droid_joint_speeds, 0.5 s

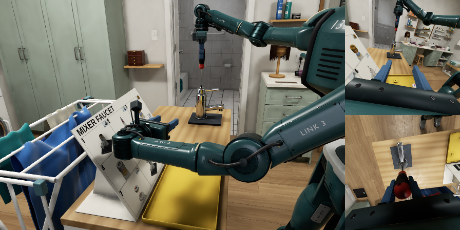R joints 86 57 -54 48 -114 113 160, 497 -568 345, 0 1 -100, -10 99 1, 33. L joints 49 1 -20 40 -78 92 -93, 538 -30 210, -25 -97 -6, -97 25 -1, 56. Torso joints 490. Base. Camera 332 667 508, 24 -90 -36, -97 -24 -3

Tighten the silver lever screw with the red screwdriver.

[0.06, -0.01, -0.04, -0.02, 0.00, 0.03, -0.39, 0.99, -0.01, 0.00, 0.00, 0.01, 0.00, 0.00, 0.00, 0.49, 0.000, 0.000, 0.000, 0.000]
